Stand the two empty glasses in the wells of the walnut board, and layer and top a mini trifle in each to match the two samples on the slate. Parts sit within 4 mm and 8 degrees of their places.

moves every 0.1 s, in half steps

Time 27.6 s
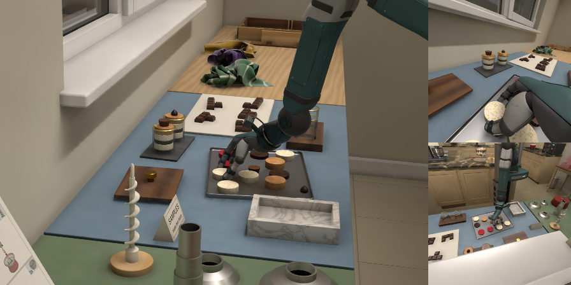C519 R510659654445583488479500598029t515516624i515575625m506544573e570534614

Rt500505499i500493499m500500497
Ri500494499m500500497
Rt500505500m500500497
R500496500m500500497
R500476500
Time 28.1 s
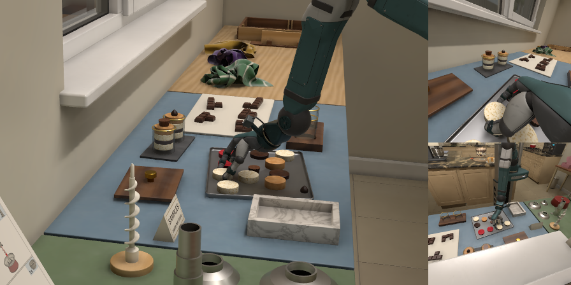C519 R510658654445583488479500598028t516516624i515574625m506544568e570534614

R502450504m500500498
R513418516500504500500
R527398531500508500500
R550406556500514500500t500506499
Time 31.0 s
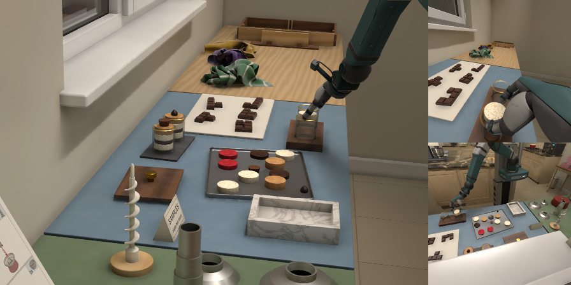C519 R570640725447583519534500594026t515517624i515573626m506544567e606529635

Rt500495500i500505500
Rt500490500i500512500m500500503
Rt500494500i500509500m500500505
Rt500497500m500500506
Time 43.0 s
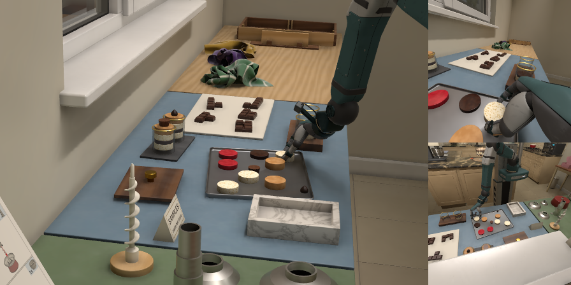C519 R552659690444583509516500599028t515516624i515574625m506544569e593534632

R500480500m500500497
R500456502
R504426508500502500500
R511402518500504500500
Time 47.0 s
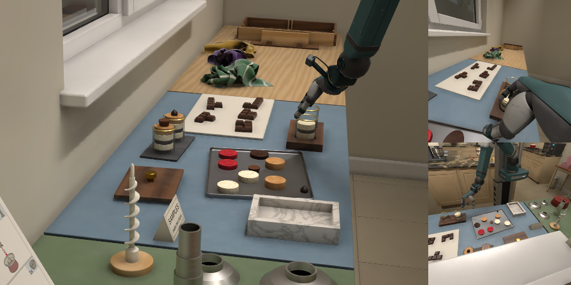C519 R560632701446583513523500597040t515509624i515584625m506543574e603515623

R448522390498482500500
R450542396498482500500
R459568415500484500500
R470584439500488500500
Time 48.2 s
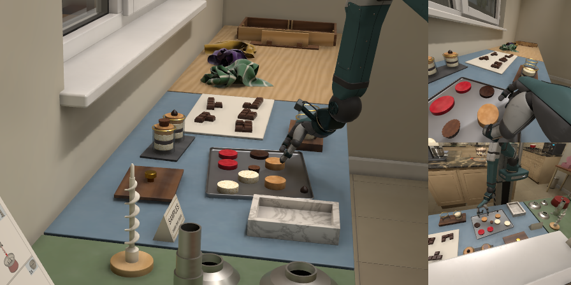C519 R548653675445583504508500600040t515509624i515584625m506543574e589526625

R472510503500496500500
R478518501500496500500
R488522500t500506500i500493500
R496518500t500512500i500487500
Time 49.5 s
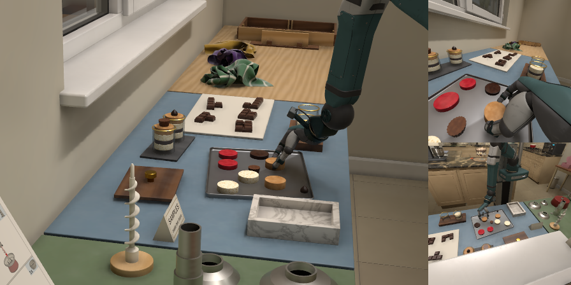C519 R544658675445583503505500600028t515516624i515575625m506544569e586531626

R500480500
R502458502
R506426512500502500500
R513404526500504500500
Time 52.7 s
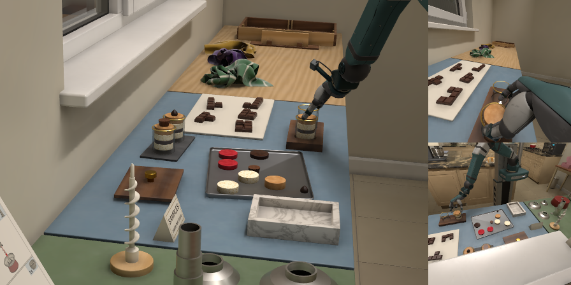C519 R570640725448583518533500594040t515509624i515584626m506543573e606529635

R496466492
R483460469500494498500
R466466441498488496500
R451480416498484494500
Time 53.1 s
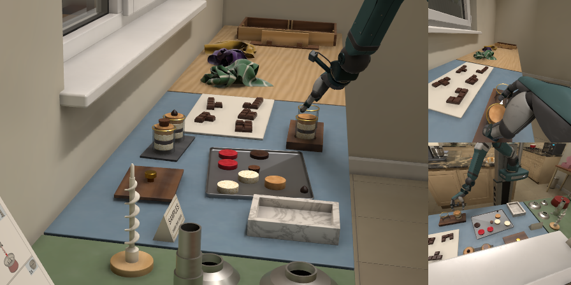C519 R566633718448584516529500596040t515509624i515584626m506543574e605521630

R442492400498480494500
R438498394498478494500
R434500392498476494500
R434500390498474494500
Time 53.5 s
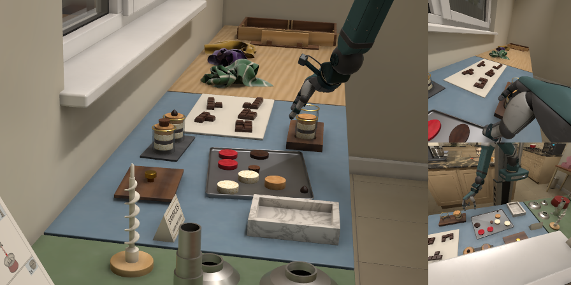C519 R554632696450586507513500599040t515509624i515584626m506543574e600514621

R434502390500474494500
R432504390500472494500
R432510390498472494500
R434524392498472494500
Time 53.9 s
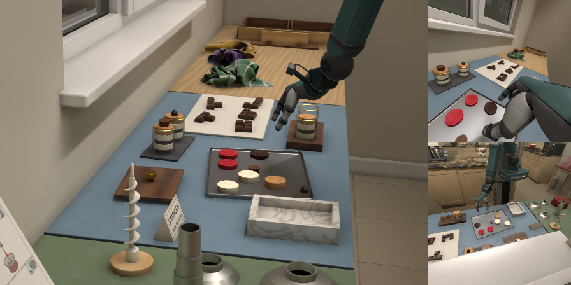C519 R541633673454589497494500600040t515509624i515584626m506543574e593509613

R438540398500472494500
R447564416500476496500
R460582437500482498500
R475576463
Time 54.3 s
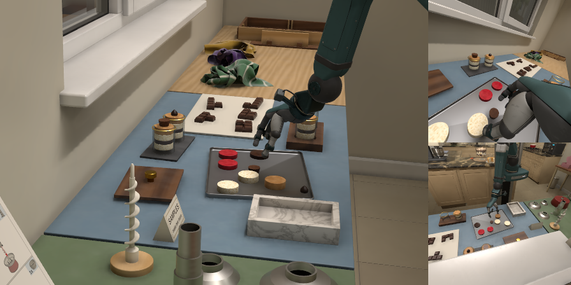C519 R531646655459591490477500597040t515509624i515584626m506543574e582516612

R489554484500496500500
R496528494
hold
R500500498
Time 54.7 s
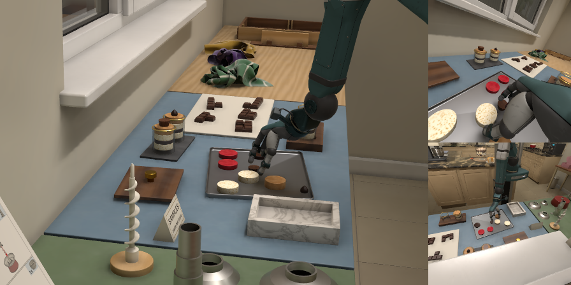C519 R530653653459591489475500597040t515509624i515584626m506543574e579522614

hold
R498500500
R486506497500498500500
R474514493500494500500
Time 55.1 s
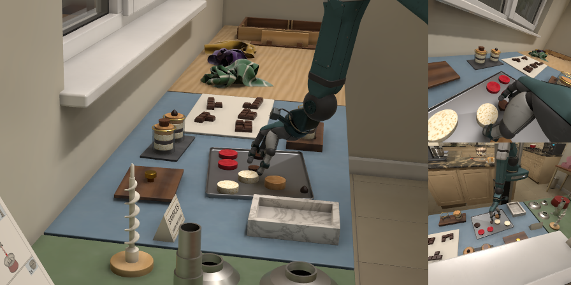C519 R529654652459590489474500597040t515509624i515584626m506543574e578523614

R478522493
R490524496t500506500i500495500
R498518498t500512500i500488500
R498510500i500488500
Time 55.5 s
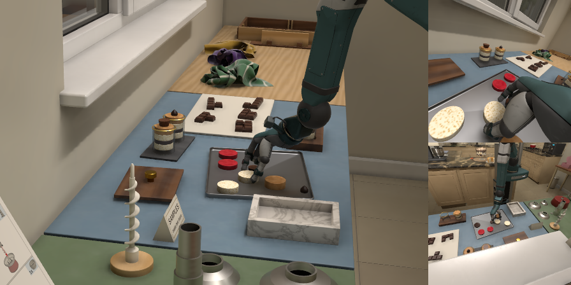C519 R526658651459590488472500596032t515514624i515579626m506543574e575527615

R500506500t500501500i500499500
Rt500503499i500497499m500500498
Rm500500497
Rt500505499i501494499m500500497
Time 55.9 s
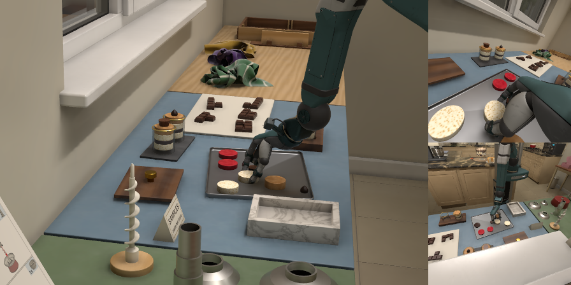C519 R526659652459590488472500596029t515516624i515576625m506543572e575528615

Rt500505500m500500497
Rm500500497
Rt500505500m500500497
R500496500m500500497
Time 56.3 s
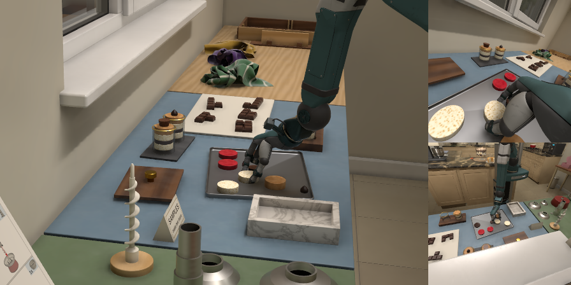C519 R526659651459590488472500596027t515517624i516575625m506543569e575528615

R500480500
R500458502
R506426514500502500500
R515404527500506500500
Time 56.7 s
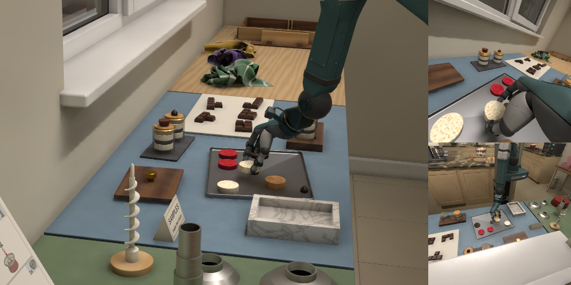C519 R526650653459590489473500596027t515518624i516575625m506543567e579520612

R528408553500512500500
R539426579500518500500
R548450598500520498500
R554472608500522498500
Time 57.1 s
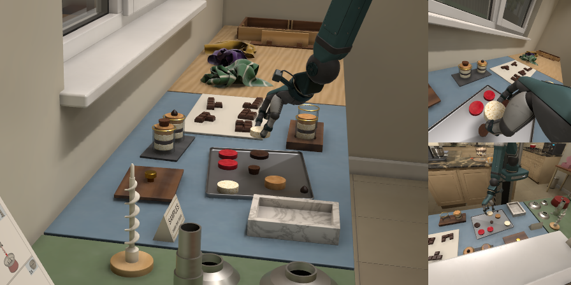C519 R534633668458590493484500599026t515518624i516575625m506543567e590510611

R556488612500522500500
R558496612500522500500t501505500i500495500m500501500
R560498614500520500500
R562500614502518500500
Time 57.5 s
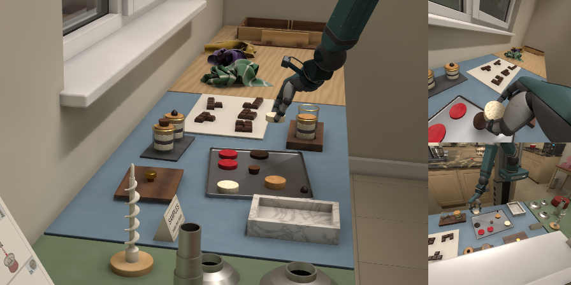C519 R545632692457590499500501600026t515518625i515574625m506544567e596514619

R562500614502518500500
R562500614500518500500
R560500612500516500500
R560500612502516500500
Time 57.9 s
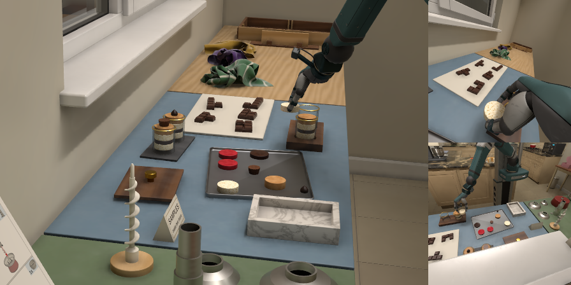C519 R557632717458591505513501599026t516519625i515574625m506544567e602522628

R560502614502514500500
R560502612502514500500
R558508606502514500500t500506499i500494499
R551516594502512500500
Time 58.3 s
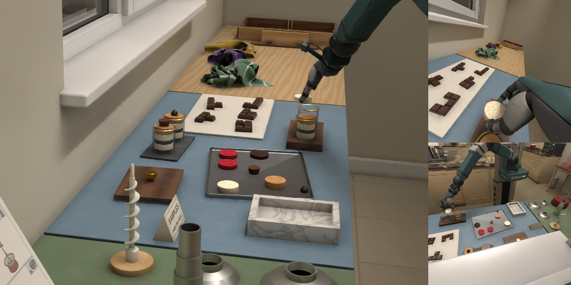C519 R569632740459591509523501597025t516519625i515574625m506544567e607535638

R534526563
R519534531502504500500
R506524510
hold
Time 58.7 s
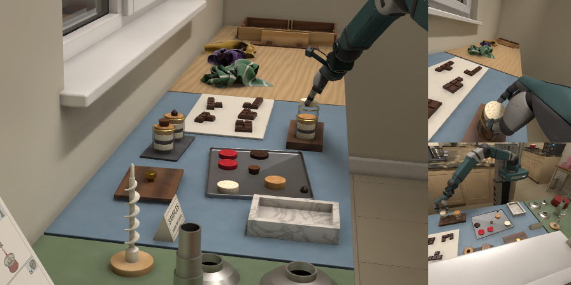C519 R574638749459591511527500596025t516519624i515573625m506544567e609545642

R502500500
hold
hold
R500504502
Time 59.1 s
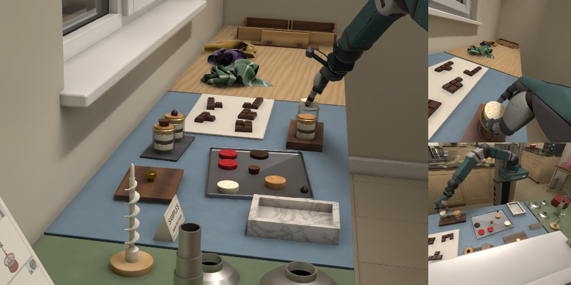C519 R574638749459590511527500596024t516519624i515573625m506544567e609545642

R500508502
R500510502
R500510502t500504500i501496500
Rt500501500i500499500
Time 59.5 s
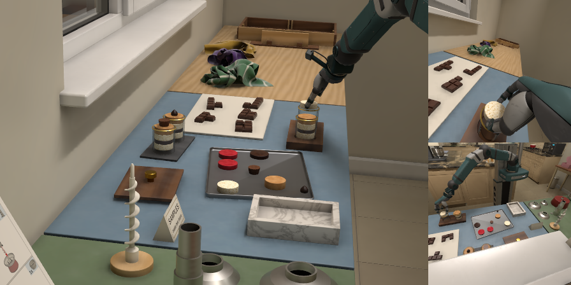C519 R574640750459590511527500596024t516519624i515573625m506544567e609547643

Rt500499500i500501500
Rt500497500i500503500
R500500498t500495500i500505500
Rt500490500i500510500m500499503
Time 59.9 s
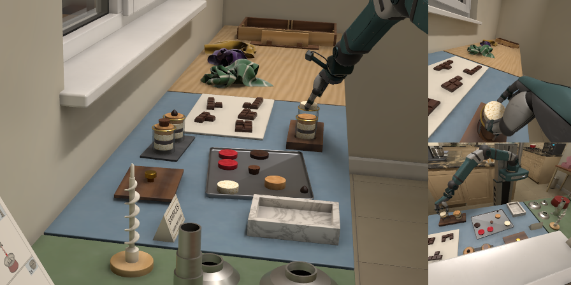C519 R574640750459590512527500596029t515516625i515577625m506544567e609547643

Rt500492500i500508500m500499505
Rt500495500m500500506
Rt500499500m500500504
Rm500500503
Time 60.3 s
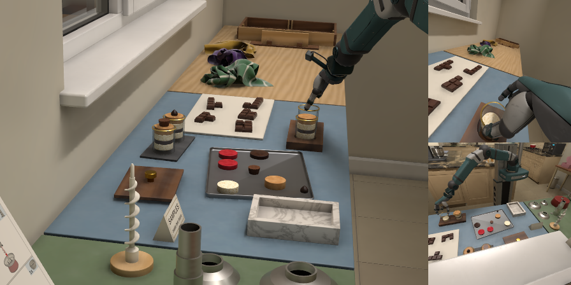C519 R574640750459590512527500596040t515509625i515584625m506544573e609547643

R500496500
R500480498500498498500
R496462494498496496500
R481458477498484488500
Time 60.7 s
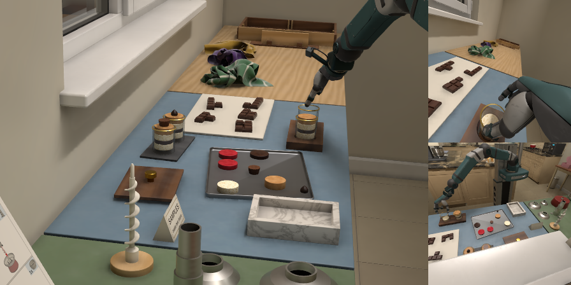C519 R574636749460591511525500597040t515509625i515584625m506543574e609544642

R466466457495470478500
R454480444497460470500
R450492438497454468500
R450498438499452468500
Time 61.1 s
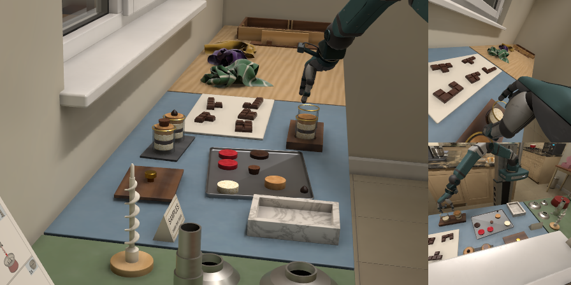C519 R566632738478597500498499600040t515509625i515584625m506543574e605535637

R452498438503450470500
R450498438507450470500
R452498438509450472500
R454500438511450472500
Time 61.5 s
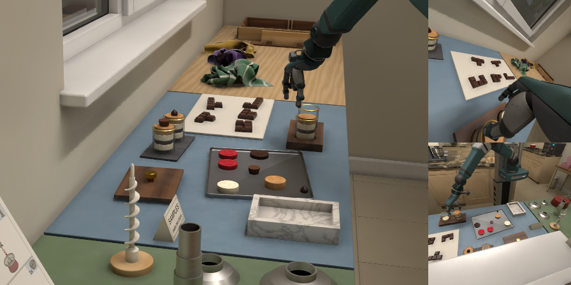C519 R557632725500600501461499592040t515509625i515584625m506543574e599529632

R454500438513450474500
R454502434515450475500
R454504432517450477500
R454508432521450479500
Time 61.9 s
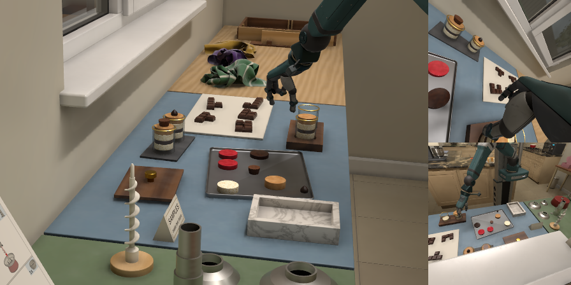C519 R548632711516597516429500571040t515509625i515584625m506543574e594523626

R453514430523450479500
R453522426527452481500
R453536424529454485500
R457562429528458487500
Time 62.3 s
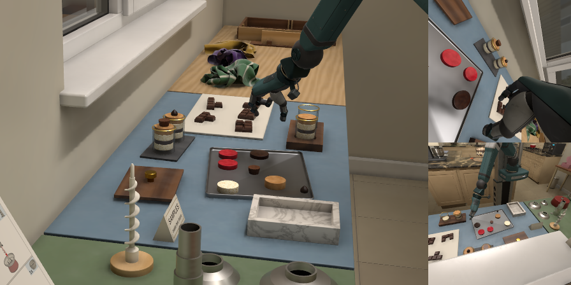C519 R539637697518589542409499541040t515509625i515584625m506543574e588520620

R462584437524466489500
R477580461516480495500
R489560482508492500500
R496532494502498500500
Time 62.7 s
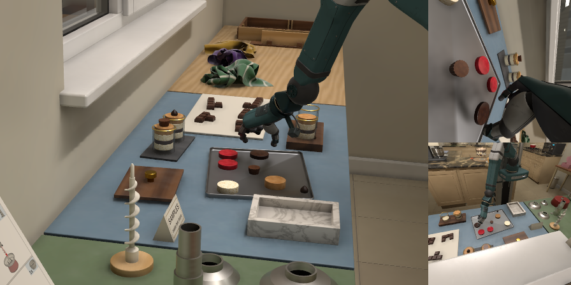C519 R533652689514582556403500525040t515509625i515584625m506543574e581530622

hold
hold
hold
hold
hold
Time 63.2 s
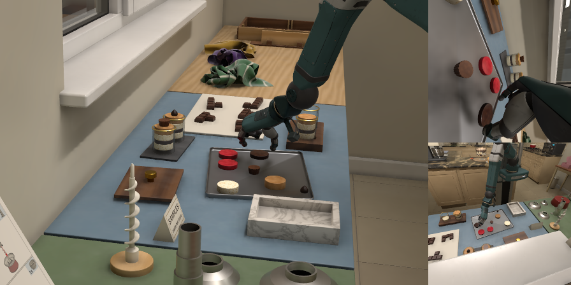C519 R533653689514582556403500524040t515509625i515584625m506543574e581531622

R502510514500502500500
R507522528500504500500
R507528524
R502526510500502500500t500505500i500494500
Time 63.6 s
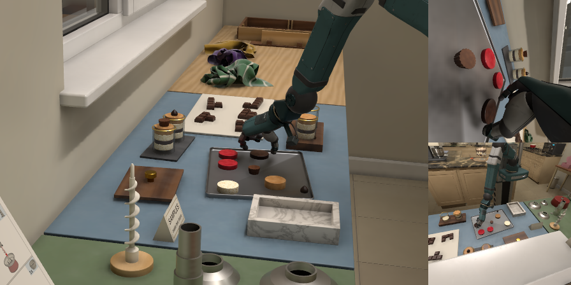C519 R534658693515582555404500526039t515509625i515584625m506543574e581535625

R500518502t500511500i500488500
R500512500i500488500
Rt500509500i501494500
Rt500500499
Rt501502499i501494499m500500497
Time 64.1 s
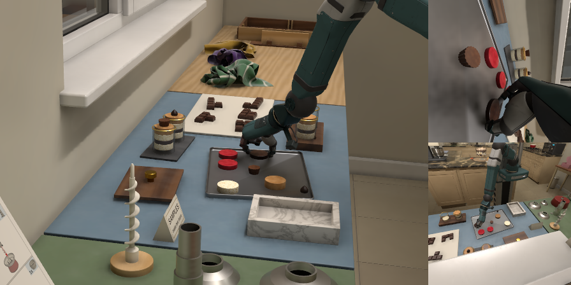C519 R534660693515582556404500526028t515517625i515576626m506543574e580537626

hold
Rt501506500i500493499m500500497
Rm500500497
Rm500500497
R500498500m500500497
R500480500m500500497
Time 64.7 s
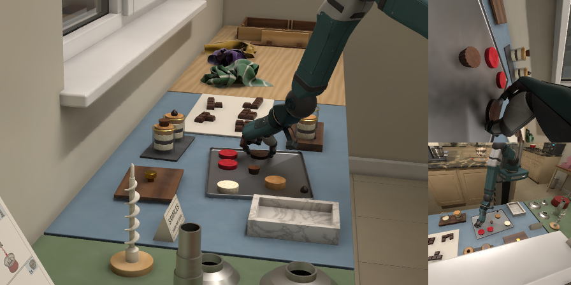C519 R534660693515582555404500526028t515516625i515574625m506543568e580537626

R502456502
R508424512500502500500
R517402525500506500500
R534404551500510500500
